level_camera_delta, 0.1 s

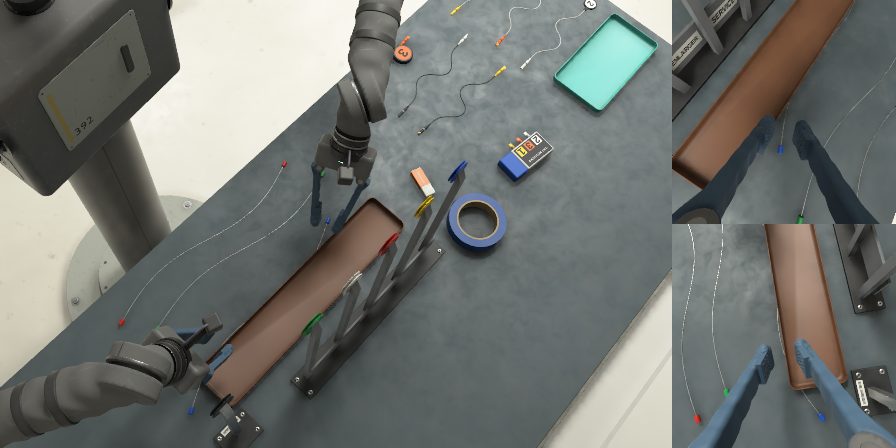R -113 1207 266, 33 87 36, 73 0 -68, 27. L 77 1229 507, -17 84 -52, -95 0 31, 24. Camera 1284, 7 92 38, 100 -8 0

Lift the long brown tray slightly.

R499512498498499501500 L500501500500500500500
